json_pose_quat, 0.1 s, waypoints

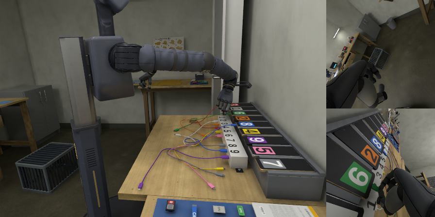R 570 -218 80, -18 16 -97, -70 -72 2, 0, tips 15 40 108, 19 52 110, 7 45 62, -10 44 56, -22 42 50. L 387 413 147, -18 -7 -98, 34 -94 0, 7, tips 18 -32 107, 18 -62 108, 7 -44 74, -10 -40 66, -21 -39 59. Base. Camera -198 -1008 432, 44 86 -28, 88 -47 -5
{"right": {"position": [0.570, -0.218, 0.080], "rotation": [0.038, -0.919, 0.375, 0.114], "gripper": 0.000, "thumb": [0.015, 0.040, 0.108], "index": [0.019, 0.052, 0.110], "middle": [0.007, 0.045, 0.062], "ring": [-0.010, 0.044, 0.056], "little": [-0.022, 0.042, 0.050]}, "left": {"position": [0.387, 0.413, 0.147], "rotation": [0.018, 0.980, 0.173, -0.097], "gripper": 0.007, "thumb": [0.018, -0.032, 0.107], "index": [0.018, -0.062, 0.108], "middle": [0.007, -0.044, 0.074], "ring": [-0.010, -0.040, 0.066], "little": [-0.021, -0.039, 0.059]}, "base": [0.000, 0.000, 0.000]}

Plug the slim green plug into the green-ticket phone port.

{"right": {"position": [0.573, -0.223, 0.080], "rotation": [0.037, -0.922, 0.370, 0.109], "gripper": 0.001, "thumb": [0.022, 0.066, 0.085], "index": [0.026, 0.025, 0.084], "ring": [-0.010, 0.044, 0.055], "little": [-0.021, 0.042, 0.051]}, "left": {"position": [0.389, 0.412, 0.147], "rotation": [0.017, 0.980, 0.173, -0.098], "gripper": 0.006, "thumb": [0.017, -0.031, 0.107], "index": [0.017, -0.063, 0.108], "little": [-0.021, -0.039, 0.058]}}
